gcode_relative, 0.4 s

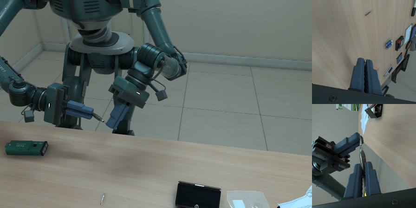R 524 171 127, 5 98 -19, 28 -19 -94, 7. L 563 255 131, 57 -41 -71, 59 -39 70, 3. Camera 1139 472 631, -80 -14 -58, -17 99 0

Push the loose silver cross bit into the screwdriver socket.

T1 G91 G1 X0.0 Y0.0 Z0.0 A0.0 B0.0 C0.0 S0.5
T2 G91 G1 X-0.9 Y-1.1 Z-0.6 A0.0 B0.0 C0.0 S0.0
